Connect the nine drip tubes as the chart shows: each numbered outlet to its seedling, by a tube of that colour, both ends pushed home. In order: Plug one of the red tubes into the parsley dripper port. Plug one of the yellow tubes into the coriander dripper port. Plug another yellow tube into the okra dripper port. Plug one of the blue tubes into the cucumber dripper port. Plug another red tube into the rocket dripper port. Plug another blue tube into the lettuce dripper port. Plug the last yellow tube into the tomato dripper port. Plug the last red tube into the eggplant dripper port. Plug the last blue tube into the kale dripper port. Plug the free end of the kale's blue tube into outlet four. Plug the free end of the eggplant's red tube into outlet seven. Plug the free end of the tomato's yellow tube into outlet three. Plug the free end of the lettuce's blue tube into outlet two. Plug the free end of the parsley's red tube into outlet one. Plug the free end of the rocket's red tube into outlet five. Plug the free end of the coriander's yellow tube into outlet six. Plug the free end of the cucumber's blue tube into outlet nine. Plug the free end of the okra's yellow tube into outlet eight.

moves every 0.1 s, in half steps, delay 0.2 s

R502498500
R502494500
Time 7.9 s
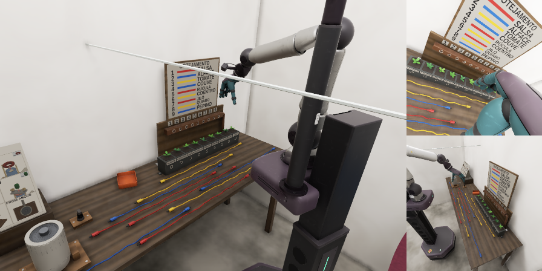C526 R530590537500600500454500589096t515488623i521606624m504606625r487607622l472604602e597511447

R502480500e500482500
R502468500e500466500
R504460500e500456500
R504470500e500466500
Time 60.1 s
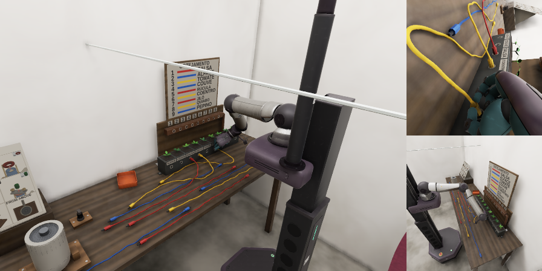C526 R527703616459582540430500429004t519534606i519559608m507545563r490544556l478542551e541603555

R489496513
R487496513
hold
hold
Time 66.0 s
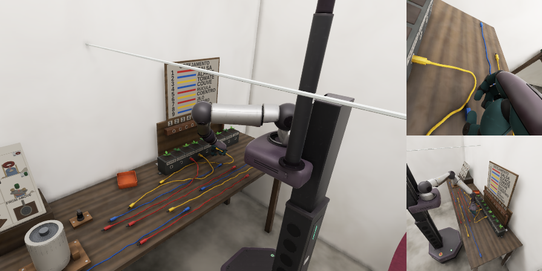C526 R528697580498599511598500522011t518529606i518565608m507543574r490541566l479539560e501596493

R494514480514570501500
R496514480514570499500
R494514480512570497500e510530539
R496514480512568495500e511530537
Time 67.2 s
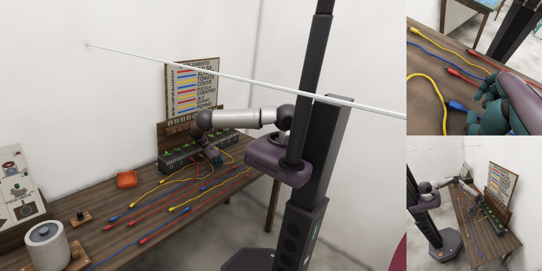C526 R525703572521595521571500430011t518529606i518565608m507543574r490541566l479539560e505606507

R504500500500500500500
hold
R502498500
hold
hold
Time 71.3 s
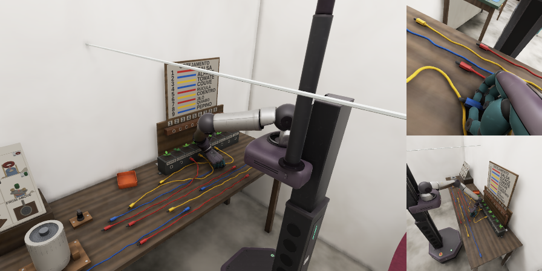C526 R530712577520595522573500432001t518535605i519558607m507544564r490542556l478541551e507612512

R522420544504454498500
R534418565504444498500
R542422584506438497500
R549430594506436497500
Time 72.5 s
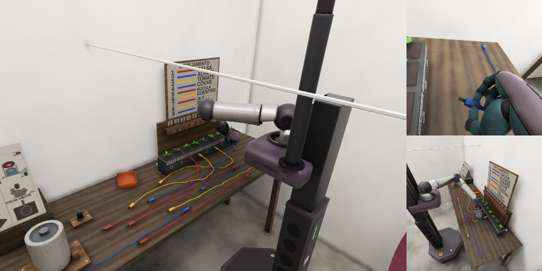C526 R554692618490593535596500528002t518535605i519558607m507545563r490543556l478541551e508596520

R544548580506442503500
R518550563506450503500
R498544542506462503500
R490532525504474504500
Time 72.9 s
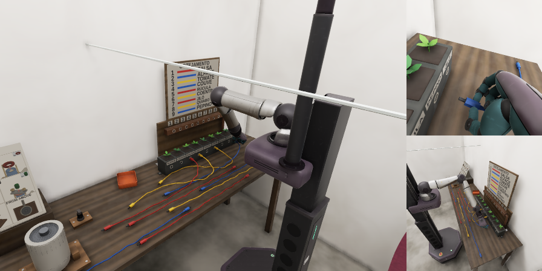C526 R562700632477592531580500560002t518535605i519558607m507545563r490543556l478541551e526588545

R491518513
R496508504500494502500
hold
hold
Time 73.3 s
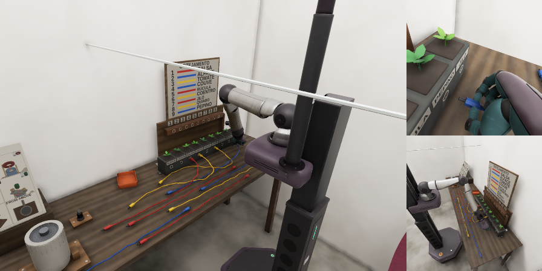C526 R560704635473591530573499569002t518535605i519558607m507545563r490543556l478541551e533588551

hold
hold
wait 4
R496500502496500496500
R491498507491500491500
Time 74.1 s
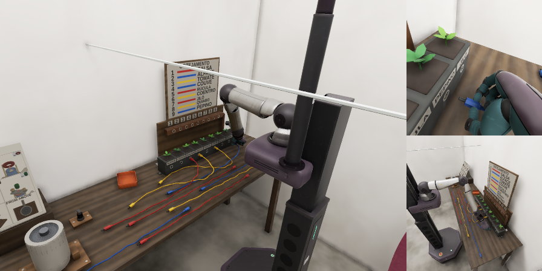C526 R560705635472591530573500569002t518535605i519558607m507545563r490543556l478541551e534588551

R483498512487502487500
R481496514485504485500
R479496516487502487500
R481498516
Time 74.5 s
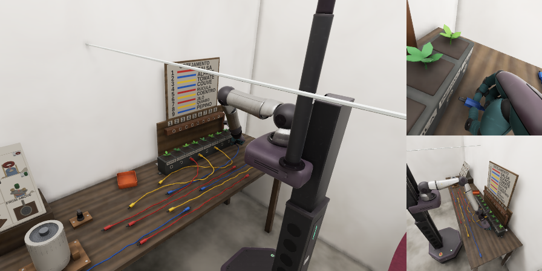C526 R558705637478595524573500568002t518535605i519558607m507545563r490543556l478541551e529592548

R485498513496500496500
R487498511
hold
hold
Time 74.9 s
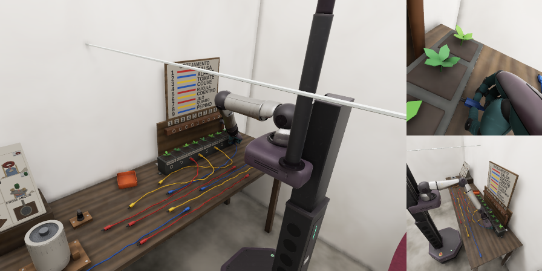C526 R556705639482596520574500567002t518535605i519558607m507545563r490543556l478541551e528596546

hold
R490498505
R487498509
R483498510
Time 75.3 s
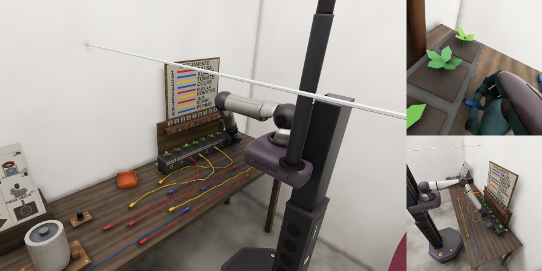C526 R555705640482596520574500567002t518535605i519558607m507545563r490543556l478541551e527596546

R483498510
R479496510
R479494512
R477494510
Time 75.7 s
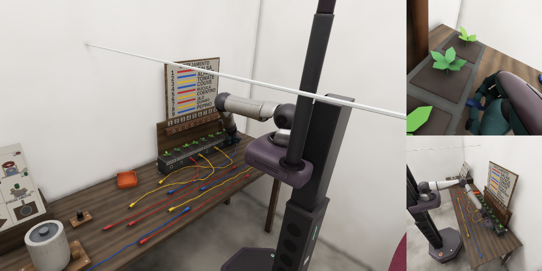C526 R554705640482596519574500567002t517535605i518558607m507545563r490543556l478541551e527598546

R477494510
hold
hold
R483494508
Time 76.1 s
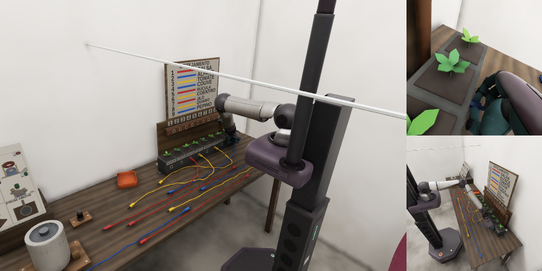C526 R554705641482596519574500567001t517536605i518558607m507545563r490543556l478541551e527599545

hold
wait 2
R488496503
R494496501
R496496498
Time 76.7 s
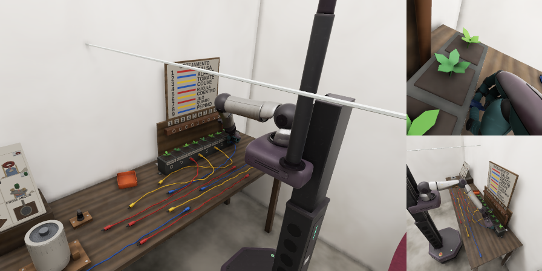C526 R554705641482596520574500567001t517536605i518558607m507545563r490543556l478541551e527599545

R498496496t503516491i504483490
Rt500506497i501494497
Rt499499500i500501500
R496496498t499496501i500502500
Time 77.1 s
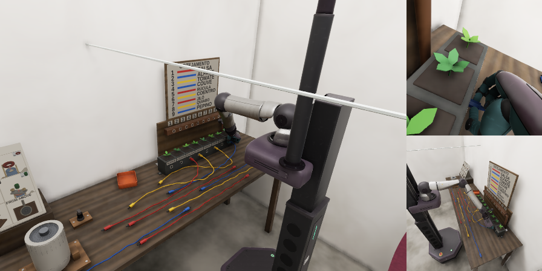C526 R554705641482596520574500567002t517535605i518559608m507545563r490543556l478541551e527598546

Rt500496500i500502499
hold
Rt500500499
hold
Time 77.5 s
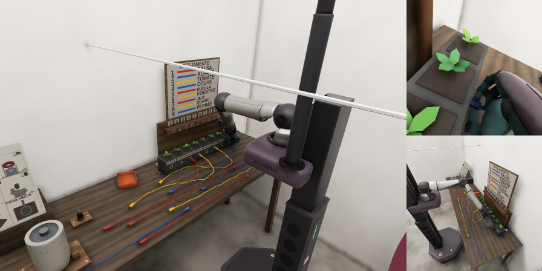C526 R553705641482596520574500568008t517531606i518563608m507545563r490543556l478541551e527598546

R502494498t500498500i500502500m500499502r500499502l500499501
R504484496m500499506r500498504l500499503
R507474493500504500500t501497501i500502500r501496505l501498506
R517466484500510500500m500500506r500498506
R525462472500520500500m500500506r500499504l501500503
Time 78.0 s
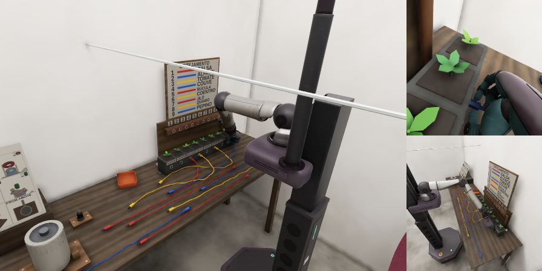C526 R553703641482596520574500567010t517529605i518565608m507544568r490541559l478540554e527595545

R530460451500536500500l500500502
R530464429500550500500r500500502l500500502
R513474406502560500500r500500502
R498486388502568500500m500500501r500500502l500500502
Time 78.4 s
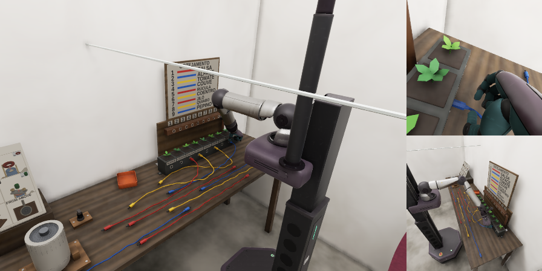C526 R558696634485596523585500553011t518529606i518565608m507544573r490540563l478539558e521593539

R483496377502570500500r500500502
R476500372502572500500
R476502370500572500500l501500500
R474502370500572500500
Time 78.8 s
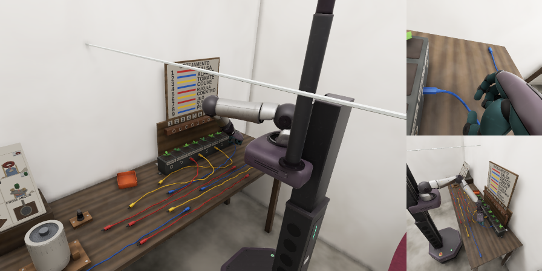C526 R556695614495596528599500515011t518529606i518565608m507544574r490540566l478539560e509598522

R476506372500572500500
R474510372500572500500e483512445
R476518376500572500500
R477526380500570500500
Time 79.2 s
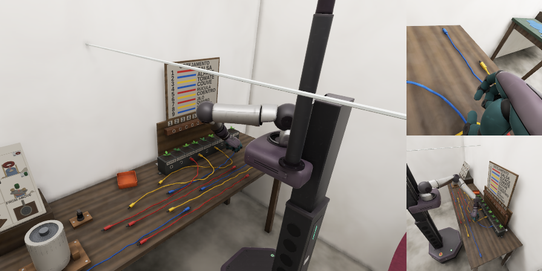C526 R552695592507595529596501473011t518529606i518565608m507544574r490540566l479539559e505600509

R480532393498562500500
R484536411498554500500
R488530435498540500500
R492524457498528500500
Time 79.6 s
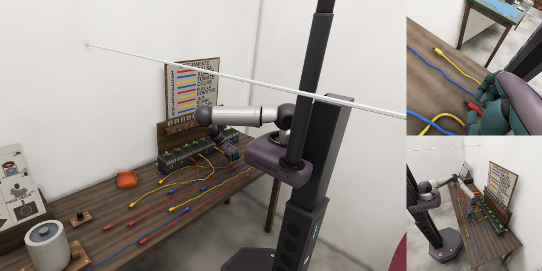C526 R548700573518595525579501439011t518529606i518565608m507544574r490540566l479539559e503601504

R496512476
hold
hold
hold
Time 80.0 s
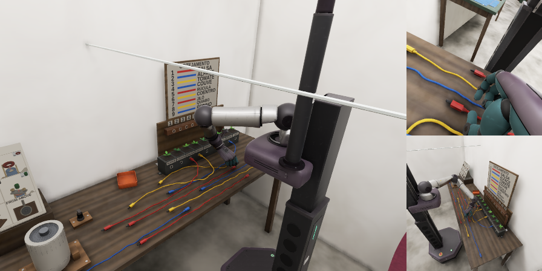C526 R547703567521595522571500430011t518529606i518565608m507544574r490540566l479539559e503602504

hold
hold
R504500500
hold
R504502500
R504500500500502500500
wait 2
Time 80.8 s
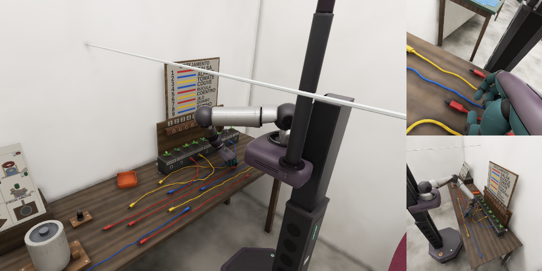C526 R547703567521595521571500430011t518529606i518565608m507544574r490540566l479539559e504602505

hold
R511514509500502500500
R520528518500504500500
R526542522500506500500
R524544520500506502500e517542535
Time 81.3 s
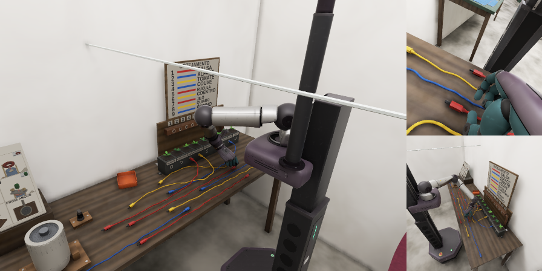C526 R548705568521595521570500429011t518529606i518565608m507544574r490540566l479539559e504604507

R517542512
R511534507
R504522504
hold
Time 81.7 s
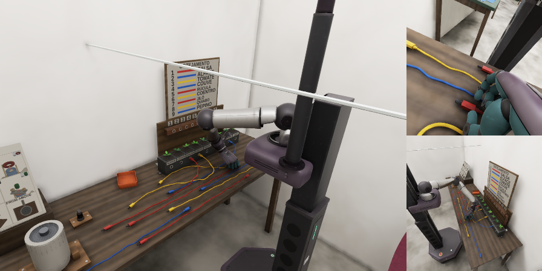C526 R551712571521596520568500427011t518529606i518565608m507544574r490540566l479539559e507610511

hold
Rt500505500i500495500
hold
hold
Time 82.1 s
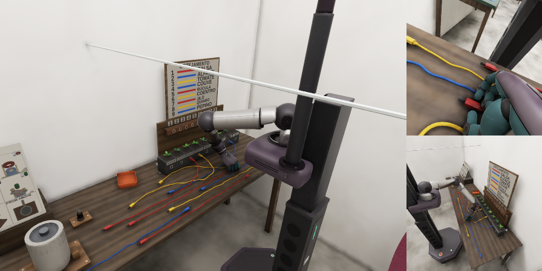C526 R552714571521596520568500427011t518529606i518566607m507544574r490540566l479539559e507611512

Rt500502500i501495500
Ri501495500
Rt500502500
Rt500503498i500496498
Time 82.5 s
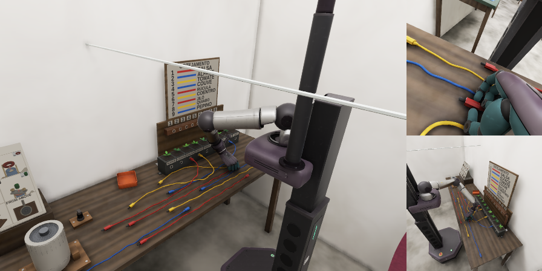C526 R552714571521596520568500427005t518533606i518561608m507544574r490540566l479539559e507611512

Rt501512494i502487493m500500497r500501498l500500498
Rt502520488i504480487r500500497
Rt503522487i505479486m500500497l501500497
Rm500500497r500500497
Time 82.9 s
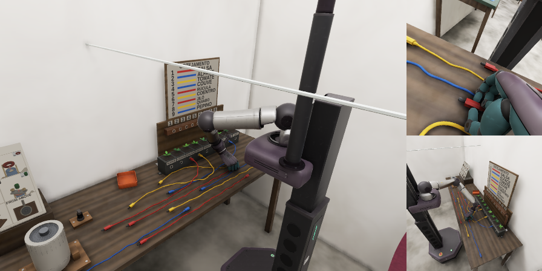C526 R552714571521596520568500427002t518534605i518558607m507544573r490540565l479539558e507611512

Rm500500497r500500497l501501498
Ri505479486m500500497l500500498
Rm500500497r500500497l500500498
hold
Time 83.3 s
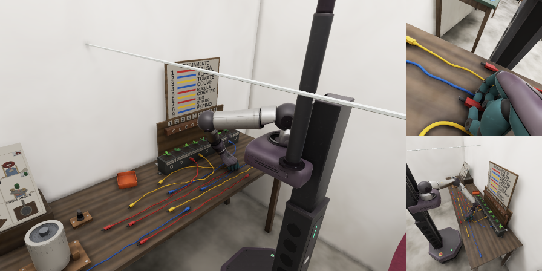C526 R552714571521596520568500427001t518535605i518558607m507544569r490540562l479540556e507611512

Rt503522486m500500497r500501497l500501498
hold
Rm500500497r500501498l500501498
hold
R502492500
R502476500502498500500i505478485m500501499r499501499l500501499
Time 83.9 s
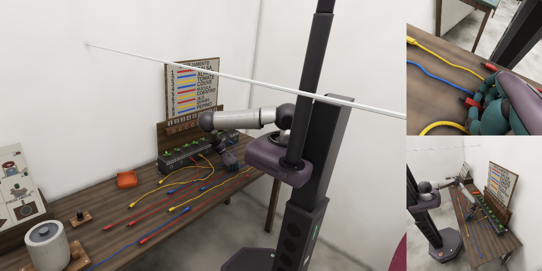C526 R552714571521596520568500427001t518536606i518559608m507544564r490541558l479541552e507611512

R501458506502488500500
R501442512502474498500
R498434526502458498500r500501499
R492434543504444496500
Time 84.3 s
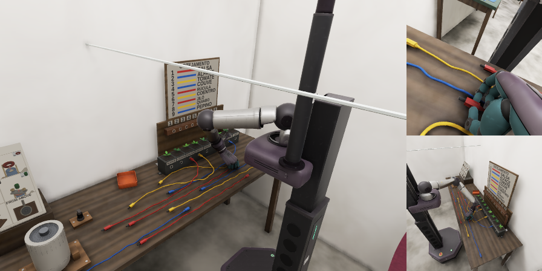C526 R551710572521595522571501429001t518536606i518558608m507545563r490542557l478542551e506607509

R488438561506436495500
R485444574506432497500
R484452584506432497500e494490480
R488462587506432497500
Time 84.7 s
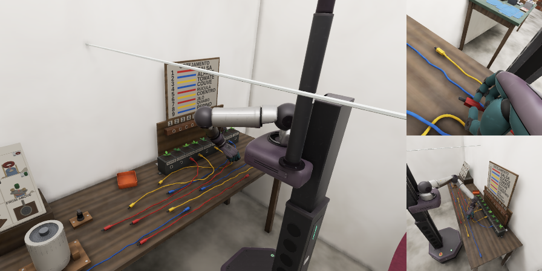C526 R550699580514595530590500456001t518536606i518558608m507545563r490542556l478542551e503601502

R494476589506432497500
R502486590506430499500
R511500593506430499500
R519512595506430501500
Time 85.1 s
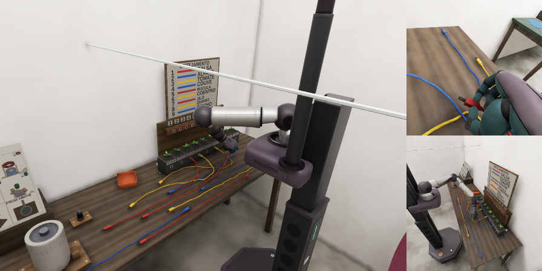C526 R547693595502594535600500495001t518536606i518558608m507545563r490542556l478542551e503599503

R521524594506432501500
R518534589506432503500
R509540575506436503500
R497544558506442503500
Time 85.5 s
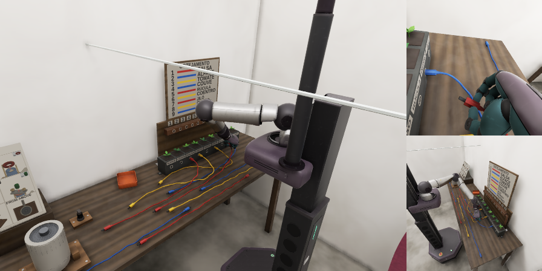C526 R549695612486593535593500536001t518536606i518558608m507545563r490542556l478542551e507594518

R490542539506454503500
R486534523504466502500
R489522513502480502500
hold
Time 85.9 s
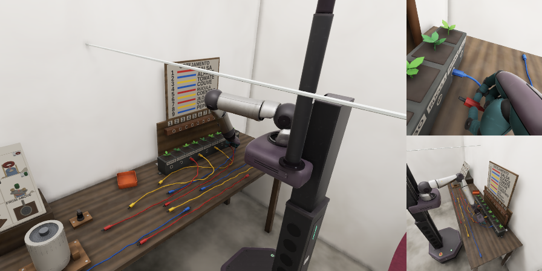C526 R548703621474591531577499564001t518536606i518558608m507545563r490542556l478542551e517590535

hold
hold
hold
R498500504496500496500
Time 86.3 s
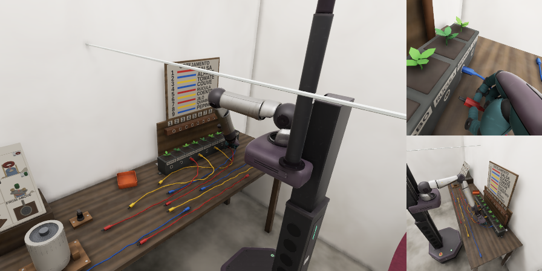C526 R547705623472591530572499569001t518536606i518558608m507545563r490542556l478542551e519590537

R493500507491498493500
R487498511485498487500
R485498513483498486500
R483498516485500487500
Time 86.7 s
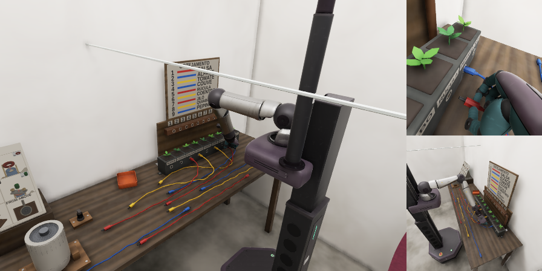C526 R546705624475593526572500569001t518536606i518558608m507545563r490542556l478542551e518591536

R483498516491500491500
R485498513
R489500511
R495498509
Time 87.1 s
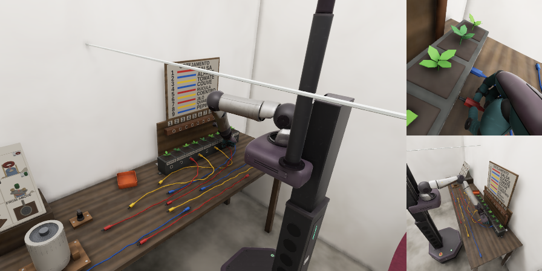C526 R543705626481596519572500570001t518536606i518558608m507545563r490542556l478542551e517594534

hold
hold
hold
R493498507
